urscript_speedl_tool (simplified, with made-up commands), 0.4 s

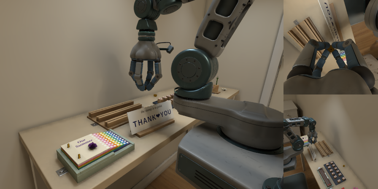R 16 137 580, 0 100 0, -43 1 -90, 16, tips 0 -16 157, 18 0 157, 0 19 157, -17 0 157. Base. Camera 1106, 1 29 96, 100 -4 0

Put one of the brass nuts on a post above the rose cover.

speedl(in_tool([-0.038, 0.237, 0.037, 0.00, -0.01, -1.40]), a=5)
rq_move(252)
set_thumb([0.000, 0.000, 0.000])
set_index([0.000, 0.000, 0.000])
set_middle([0.000, 0.000, 0.000])
set_ring([0.000, 0.000, 0.000])
set_base([0.000, 0.000, 0.000])
